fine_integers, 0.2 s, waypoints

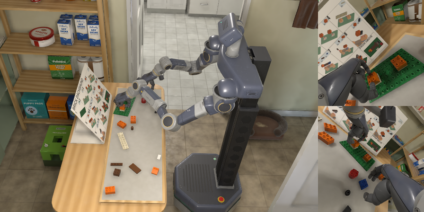R 480 -206 917, 1 0 -100, 100 4 1, 42, tips 15 18 124, 23 76 126, 6 75 125, -10 40 66, -21 39 60. L 625 -54 901, 0 0 -100, -98 21 0, 16, tips 17 -26 106, 18 -68 108, 7 -45 63, -10 -43 56, -22 -41 51. Base. Camera 439 1408 2253, -2 -74 -67, -100 -1 4
48006,-20633,91740,21795,22589,113,4225,1459,1794,12436,2340,7553,12559,602,7483,12499,-988,4010,6621,-2096,3881,5966,62498,-5436,90102,19746,-24412,9,1571,1745,-2579,10631,1769,-6781,10837,659,-4520,6283,-1010,-4336,5587,-2178,-4142,5114,0,0,0

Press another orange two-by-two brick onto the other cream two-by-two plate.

48006,-20633,91742,21790,22585,105,4241,1471,1725,12461,2335,7548,12561,598,7522,12495,-991,4009,6617,-2064,3885,5983,62503,-5482,89899,19748,-24410,5,61,1732,-2994,10450,1839,-6256,10650,661,-4443,6249,-1023,-4365,5561,-2107,-4054,5198,2,-1,-2
